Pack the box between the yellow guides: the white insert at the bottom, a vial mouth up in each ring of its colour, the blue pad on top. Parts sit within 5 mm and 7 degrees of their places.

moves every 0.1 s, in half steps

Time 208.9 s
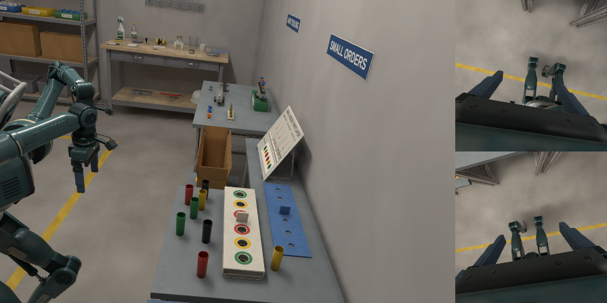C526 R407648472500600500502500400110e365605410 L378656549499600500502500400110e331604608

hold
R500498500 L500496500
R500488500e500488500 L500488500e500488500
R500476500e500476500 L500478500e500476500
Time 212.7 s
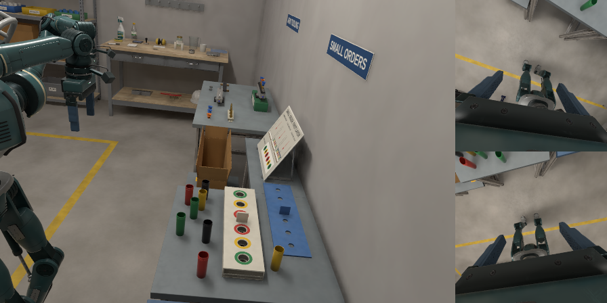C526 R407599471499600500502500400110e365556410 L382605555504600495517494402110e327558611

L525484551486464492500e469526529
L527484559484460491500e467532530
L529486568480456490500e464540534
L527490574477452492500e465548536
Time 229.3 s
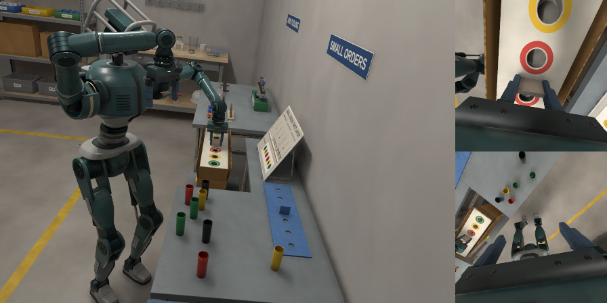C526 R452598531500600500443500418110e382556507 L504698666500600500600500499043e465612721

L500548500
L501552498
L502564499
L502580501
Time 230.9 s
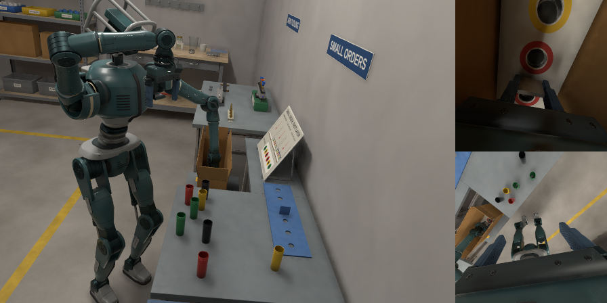C526 R452598531500600500443500418110e382556507 L504774666500600500600500499043e491647684

L502532499
L502522501
L500514500
hold
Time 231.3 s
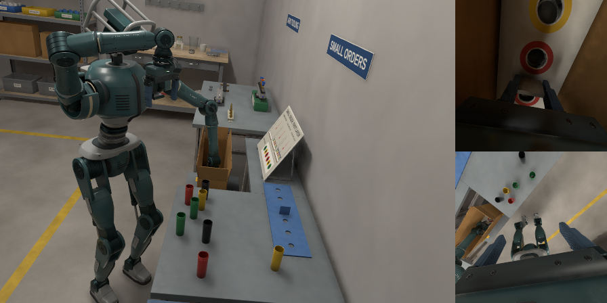C526 R451598531500600501443500418110e382556507 L504777666500600500600500499044e490650682

hold
hold
L500514500501500498514
hold
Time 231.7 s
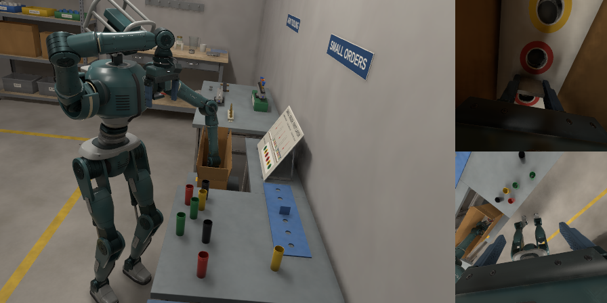C526 R452599531500600501443500418110e382556507 L504778666500600500600500498048e490650681

hold
hold
hold
hold
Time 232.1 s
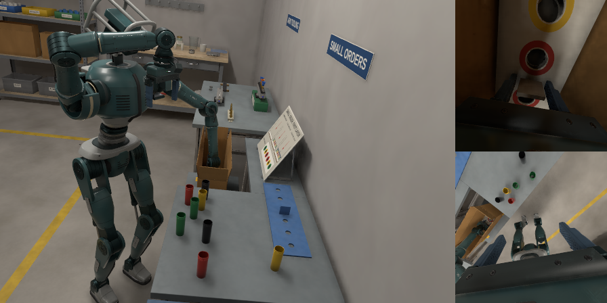C526 R452598531500600500443500418110e382556507 L504779666500600500600500499057e490651681

L499476502
L501448502
L504416501
L500394500
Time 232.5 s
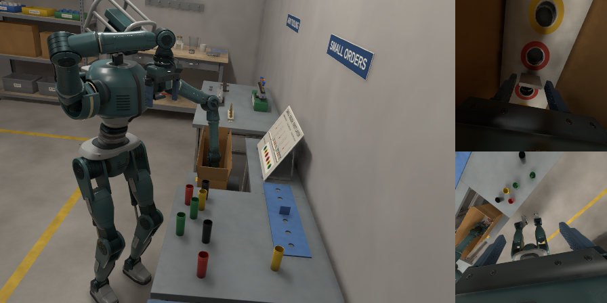C526 R452598531500600500443500418110e382556507 L504768666501600501600499499057e491642687

L500380500
L498376499
L498374499
L498374501
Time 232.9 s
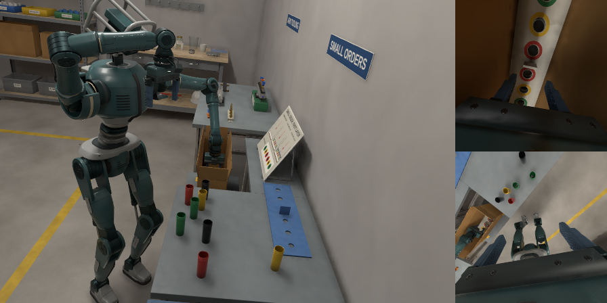C526 R452598531500600500443500418110e383556507 L504742666501600500600499499057e486624703

L498376501
L498376499
L498376499
L498376499
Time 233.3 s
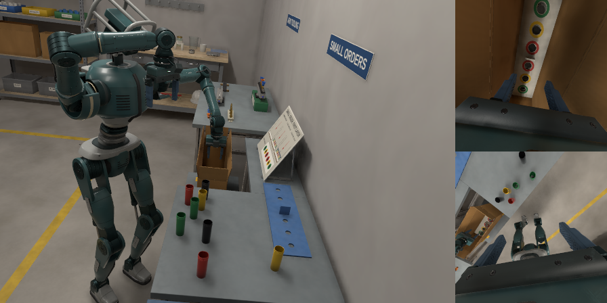C526 R452598531500600500443500418110e383556507 L504715666501600500600499499057e473613716

L497376495499498502500e442482536
L494380484501494502500e457494528
L488396455503484503500
L482420424505470504500
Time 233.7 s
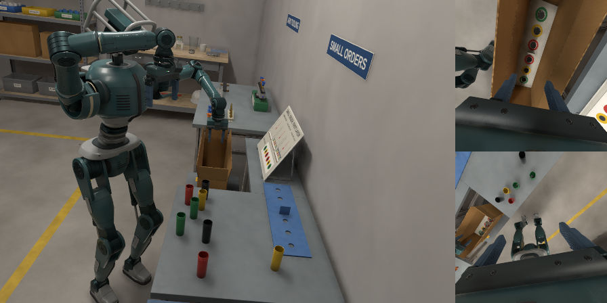C526 R452598531500600500443500418110e382556507 L504692663501600501600499503057e465610721

L476456398507460504500
L474482383508454502500
L474496378507452504500
L472498378505452504500
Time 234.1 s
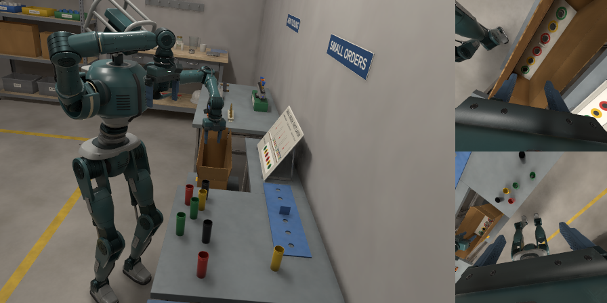C526 R452599531500600500443500418110e382556507 L498684638498600507593500537057e485614706

L471500380505452504500e588512385
L471500380505450505500e575508380
L474498378505450505500
L472498378505452505503
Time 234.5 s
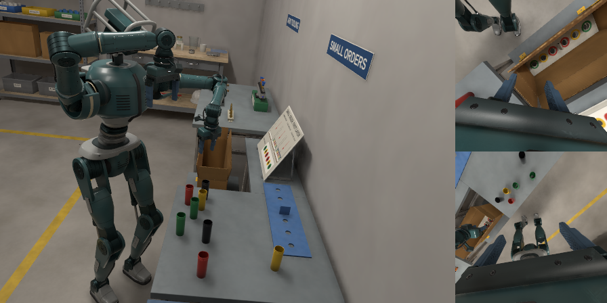C526 R452599531500600500443500418110e382556507 L492684612492599509574500568057e502617680

L470498377505452505500
L470500377504452507500
L472500376502452507500
L472500376502452507500
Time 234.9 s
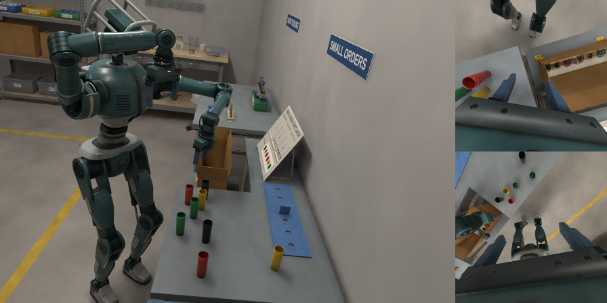C526 R452598531500600500443500418110e382556507 L486684585484598509545499589060e507620653

L472498378500452508500e492508394
L472502378500452508500
L474510385500454506500
L478522399498460506500
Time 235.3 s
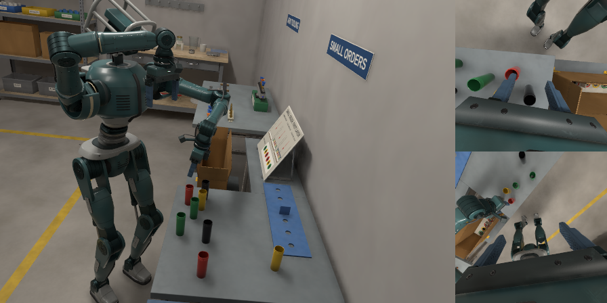C526 R452598531500600500443500418110e382556507 L480684559476597504511499599060e503623631

L488534439499476504500
L498540479
L502530499498498499500
hold
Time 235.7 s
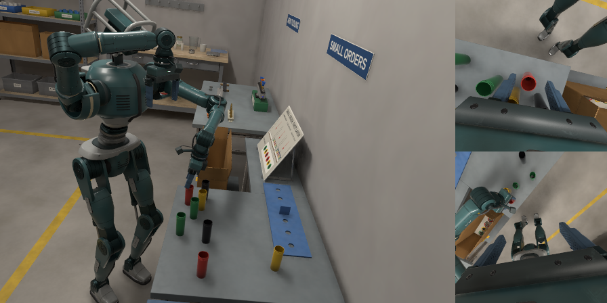C526 R452598531500600500443500418110e382556507 L478691551474597501500499600060e500627624

hold
hold
L502516501
L502532499
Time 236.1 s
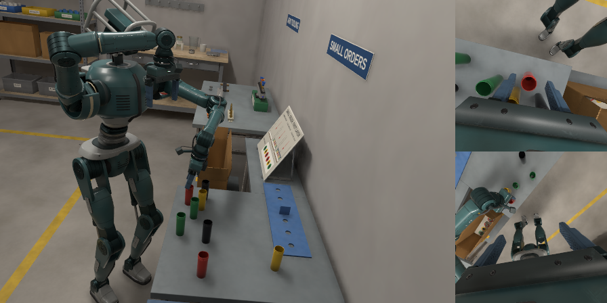C526 R452598531500600500443500418110e382556507 L478693551474597500500500600060e500628624

L501546498
L501550496500500500485
L501544498
L500530500
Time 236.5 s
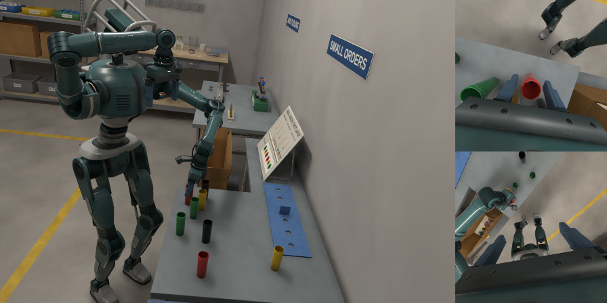C526 R452599531500600500443500418110e382556507 L478703550474597501500499600047e498632623

L502516501
hold
L500500500
L500500500498500499460
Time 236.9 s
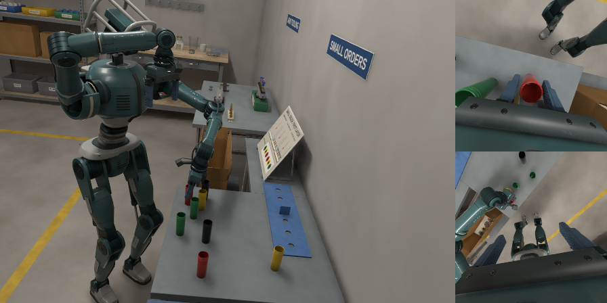C526 R452598531500600500443500418110e382556507 L478705550474597501500499600045e498633623

L500500500498500499460
L500500500500500500460
hold
hold
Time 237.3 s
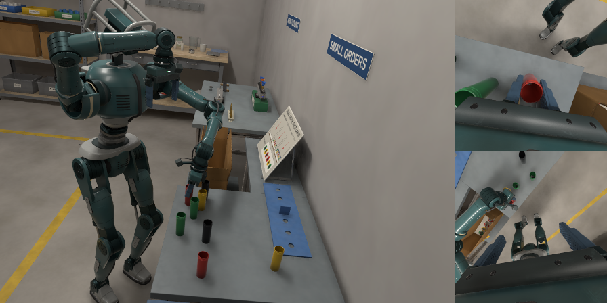C526 R452598531500600500443500418110e382556507 L478705550474597500500500600033e498634623

hold
L500476500
L500450500
L499422502
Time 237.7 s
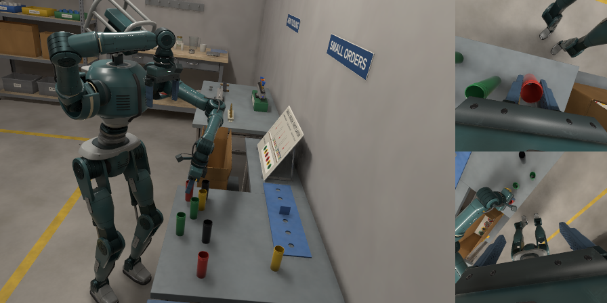C526 R452599531500600500443500418110e382556507 L478698550474597500500500600033e499631624

L498406508500502500500
L503400526500510500500
L509408550502518501500
L515434581502528501500
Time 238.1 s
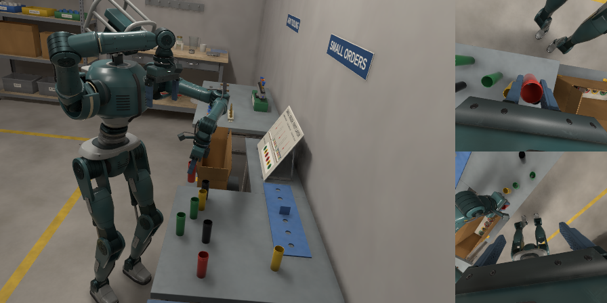C526 R452599531500600501443500418110e382556507 L480677558475597502509500600033e503621629

L521464605502536501500
L523486619502542501500
L524496623502544501500
L523502625502544501500
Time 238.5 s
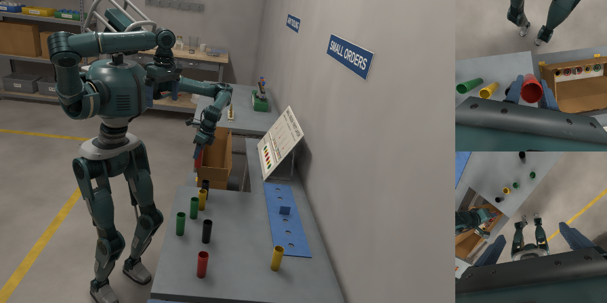C526 R452599531500600501443500418110e382556507 L484674580477597509535500594033e507618649

L525504625502544501500
L525504625502544501500e487490606
L525502625502542501500e478486608
L525502625502542501500e470486610
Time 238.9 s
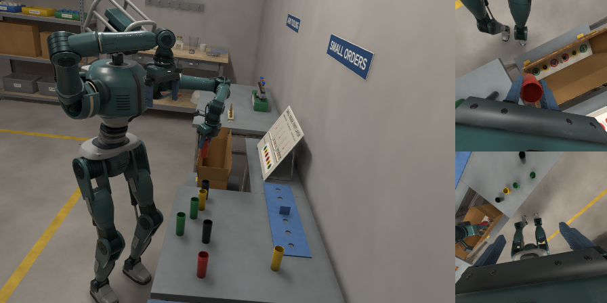C526 R452598531500600501443500418110e382556507 L490674610481597516566500575033e504616673

L525502625502544501500
L526502623502544501500
L526500622502544499500
L526500623502544499500
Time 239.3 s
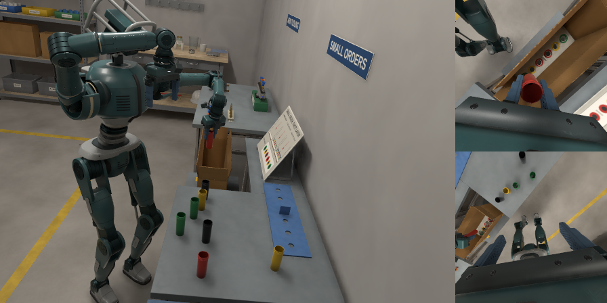C526 R452598531500600501443500418110e382557507 L496674637488597522587500549033e494614696

L526500623502542501500
L526500622500542500500
L525500619500544500500
L524500617502542501500
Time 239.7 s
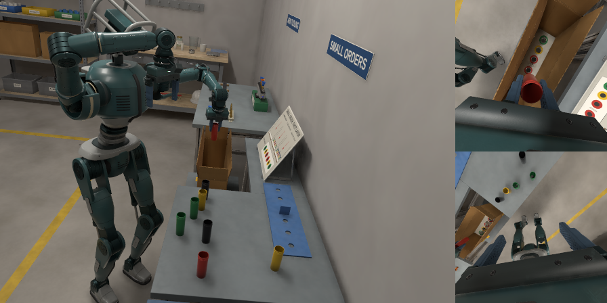C526 R452598531500600501443500418110e382557507 L500674660494597524597500524033e475612715

L523500610502538499500
L518500584502530499500
L512500555500522500500
L507500527
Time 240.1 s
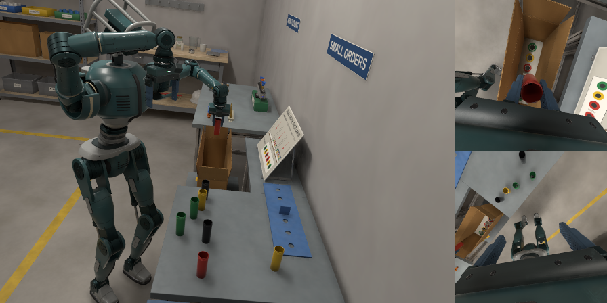C526 R452598531500600501443500418110e382557507 L504674679500597525600500500033e459609724

hold
hold
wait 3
L499502498
hold
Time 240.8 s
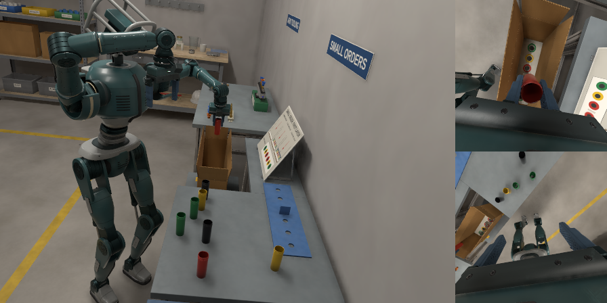C526 R452598531500600500443500418110e382557507 L504674679500597526600500500033e459609724

L501500498
hold
hold
L500526500
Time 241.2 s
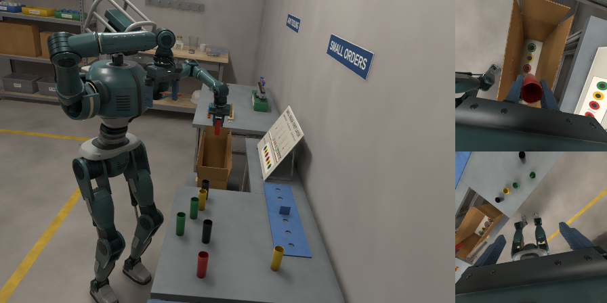C526 R452598531500600500443500418110e382557507 L505674679500597526600500500033e459609724

L501556498
L502588499
L502610499
L501622498
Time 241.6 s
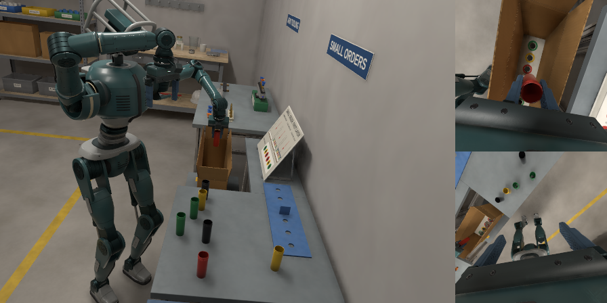C526 R452598531500600500443500418110e382557507 L505692679500597526600500500033e465609721

L501622498
L502622499
L501620498
L501620498e564538449
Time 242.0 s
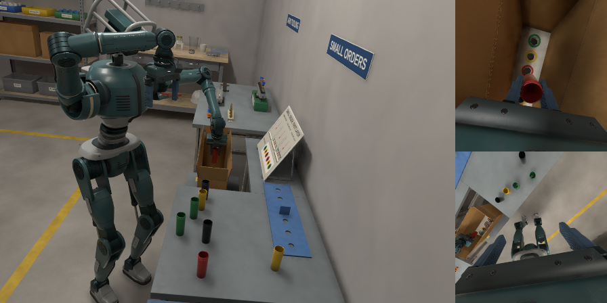C526 R452598531500600500443500418110e382557507 L505718679500597526600500500033e477615713

L501622498
L504618499
L498620501
L501612498
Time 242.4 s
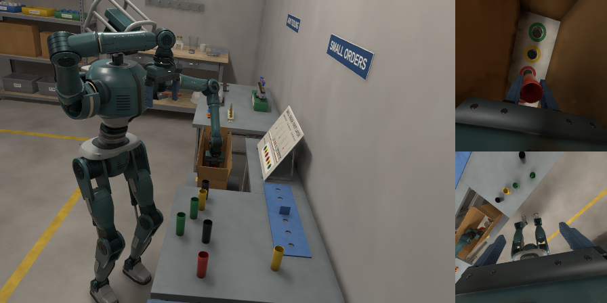C526 R452599531500600500443500418110e382556507 L505748679500597526600500500033e489627699

L501598498
L501576498
L500554500
L500528500
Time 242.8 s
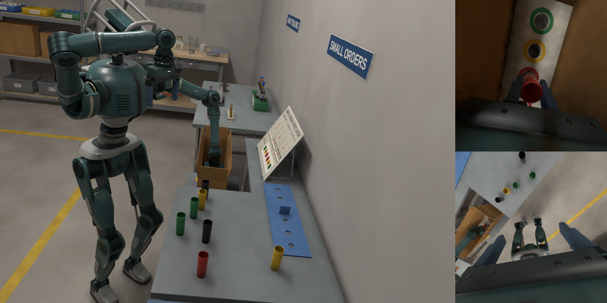C526 R452598531500600500443500418110e382556507 L505763679500597526600500500033e492639689

hold
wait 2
L500500500
hold
L498504499
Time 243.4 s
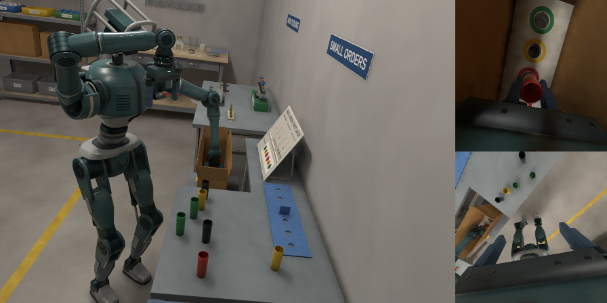C526 R452598531500600500443500418110e382556507 L505764679500597526600500499033e492640689

L496512499
L496518499
L498520499
L500522500
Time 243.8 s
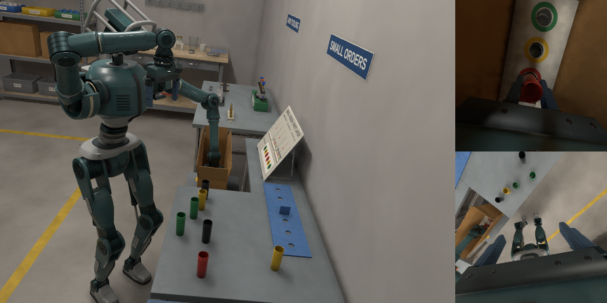C526 R452598531500600500443500418110e382556507 L504768679500597526600500499033e491643687

L500526500
L500530500
L500530500
L500528500
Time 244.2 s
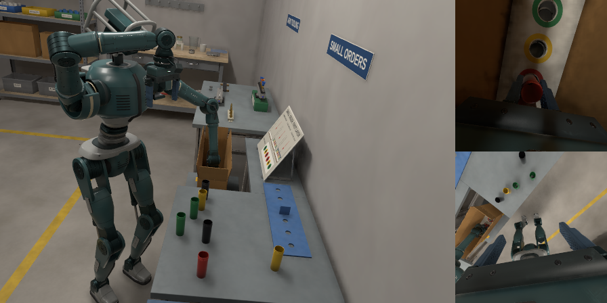C526 R452598531500600500443500418110e382556507 L504774679500597526600500499033e490648683

L502520501
L500512500
hold
hold
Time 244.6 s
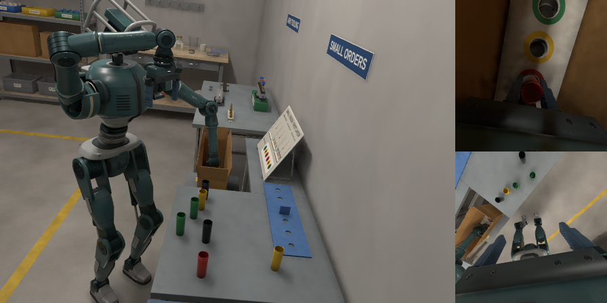C526 R452598531500600500443500418110e382556507 L504776679500597526600500499033e490651681

L500500500500500500513
hold
hold
hold
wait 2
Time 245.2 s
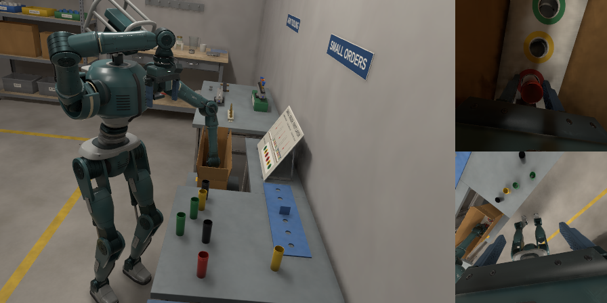C526 R452598531500600500443500418110e382556507 L504776679500597526600500499046e490651681

L500476500e510476509
L500448500
L502414501
L499390502500500500503
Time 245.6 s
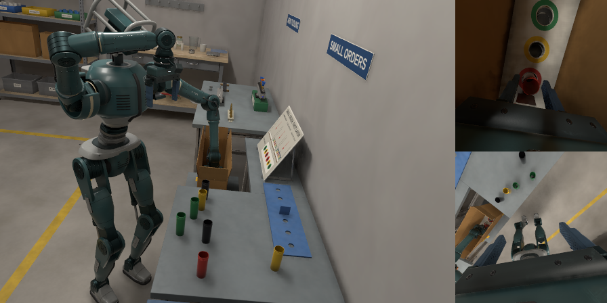C526 R452599531500600500443500418110e382556507 L504765679500597526600500499046e492641687

L499378502
L499374502500500500503
L499374502
L498374501
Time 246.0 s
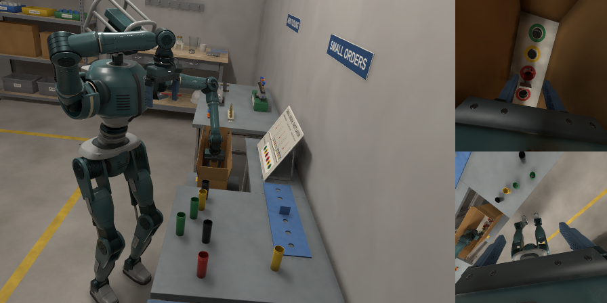C526 R452599531500600500443500418110e382556507 L504738679501597525600499500049e486623704

L498374501501500502500
L499372502
L499372502501500502503
L498374499
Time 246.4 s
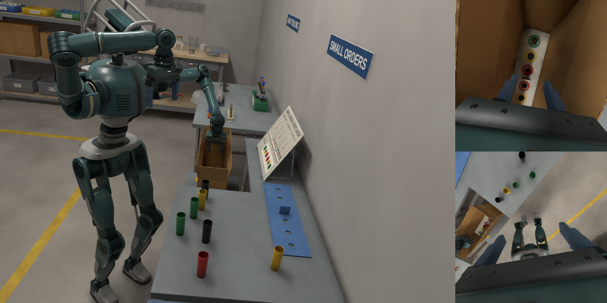C526 R452599531500600500443500418110e382556507 L504711679501597525600500500052e473612716

L500376494502504501500e447484533
L503380482502510501500e464498523
L510400449504522501500
L516426413506536502500
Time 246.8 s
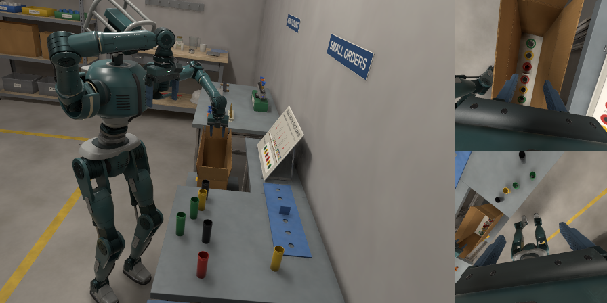C526 R452598531500600500443500418110e383556507 L505686673503596526600499491052e466611720

L522460390506548500503
L525484378506554500500
L525496374506554500500
L525498372505554497500
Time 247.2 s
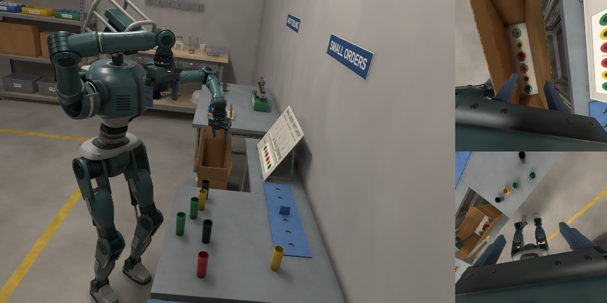C526 R452598531500600500443500418110e382556507 L510681648514595527589500455055e486614705

L525500372505554495500e578506397
L525500374505554495500
L525498374503554497500
L523498372503554497500
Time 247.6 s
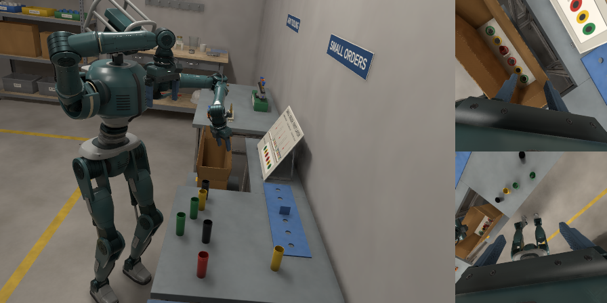C526 R452598531500600500443500418110e382556507 L516681620526594523564501423055e501615682

L523498372502552494500
L523500372502552494503
L523500372502554494500
L524500370500556494500
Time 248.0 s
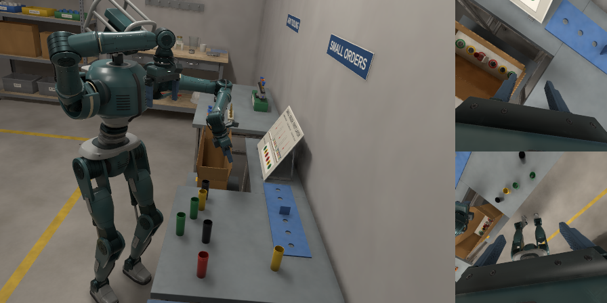C526 R452598531500600500443500418110e382556507 L520681596536592514534501406058e507616659

L524498370500554494500
L523498372500554494500
L521498371497554495500
L521498371497554495500
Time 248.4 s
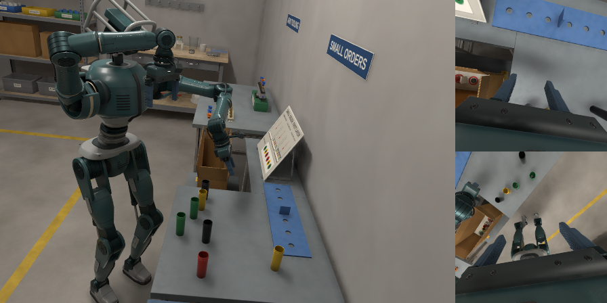C526 R452598531500600500443500418110e382556507 L525681564542591496488501401058e506617640

L521498373497552495500
L521500381497550495500
L515500409497538495500
L511498439497526497500
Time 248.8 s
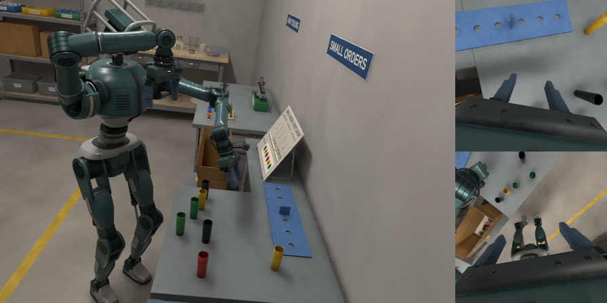C526 R452599531500600500443500418110e382556507 L529680539541589481455501411058e502618624

L506500471
L504500493498504499500
hold
hold
